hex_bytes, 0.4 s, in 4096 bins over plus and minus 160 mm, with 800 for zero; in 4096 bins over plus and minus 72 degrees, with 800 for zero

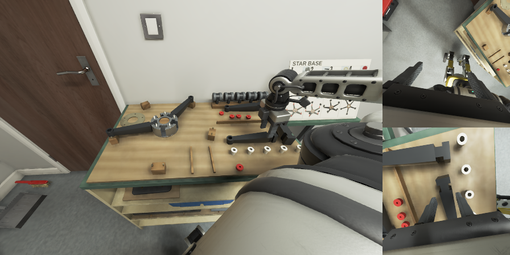R 313 369 380, 16 99 1, 7 0 -100, 46. L -342 -36 -27, 0 100 0, 79 0 62, 110. Base. Head -38 43. Camera 449, 0 68 73, 100 0 0

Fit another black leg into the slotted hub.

7CB80D94680E80180295B800800800800800800000800800800800800
